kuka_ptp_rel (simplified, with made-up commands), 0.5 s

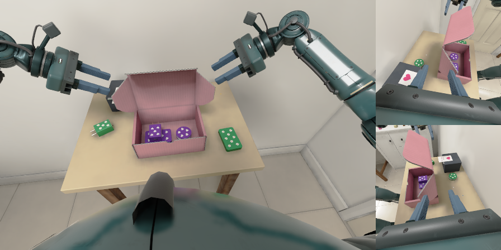R joints 58 45 -43 84 -72 77 -64, 542 -163 199, 11 80 -59, 99 -3 14, 49. L joints 59 48 -47 88 -71 72 -61, 537 163 200, 14 -79 -59, -99 -8 -13, 49. Torso joints 373. Base. Head -8 50. Camera 106 -11 496, 64 -9 -77, -14 -99 0

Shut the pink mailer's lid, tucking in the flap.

R: PTP_REL {A1 0.63, A2 -3.32, A3 -0.15, A4 -5.42, A5 1.17, A6 2.52, A7 -8.71}
L: PTP_REL {A1 0.19, A2 -3.37, A3 0.16, A4 -5.17, A5 1.38, A6 2.42, A7 -9.06}
